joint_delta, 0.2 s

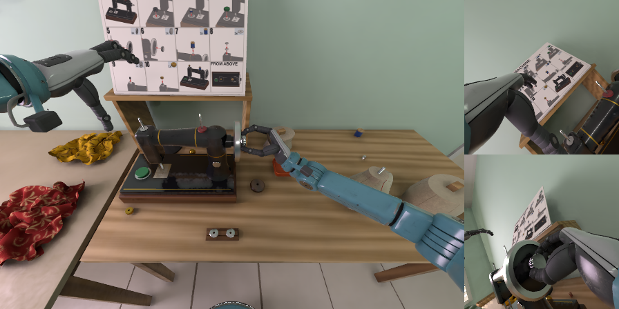R joints 55 39 -68 89 34 28 89, 565 -38 205, 0 100 -1, 88 0 47, 29, tips 14 24 124, 24 67 124, 6 68 124. L joints 108 77 -77 134 51 -49 55, 534 236 368, 56 -18 -81, -77 26 -59, 96, tips 15 32 111, 21 -124 111, 4 -125 112. Torso joints 223. Base. Head 0 46. Camera 184 0 538, 70 0 -72, 0 -100 0

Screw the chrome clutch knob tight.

R540555482611622283635485t505533488i498486496m500487495 L499499500500499500500500i500499499 B500500500
